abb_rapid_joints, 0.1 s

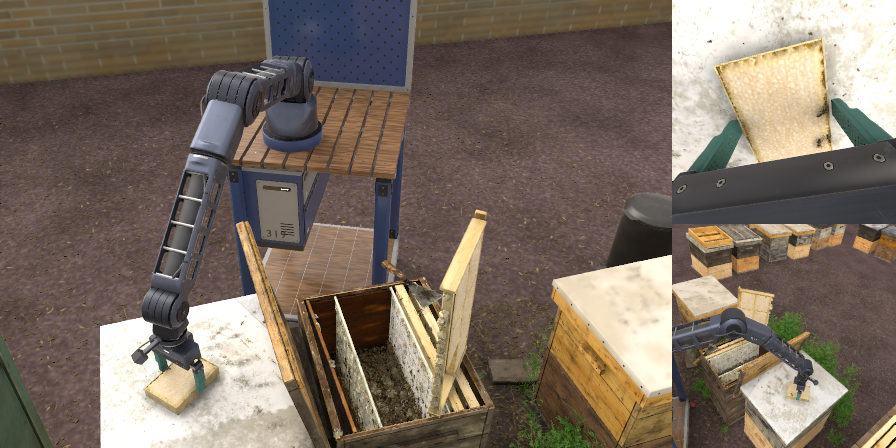R joints -1 67 -9 67 11 47 12, 1045 -142 349, 0 0 -100, -38 -93 0, 110. Camera 1926 391 1499, -79 -14 -59, -18 98 0
MoveAbsJ [-0.7,67.3,-8.7,66.7,10.9,46.9,11.9], vmax, fine, tool0;
g_MoveTo 110.0;

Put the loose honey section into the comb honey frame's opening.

MoveAbsJ [-0.7,67.4,-8.7,66.6,10.9,46.8,11.9], vmax, fine, tool0;
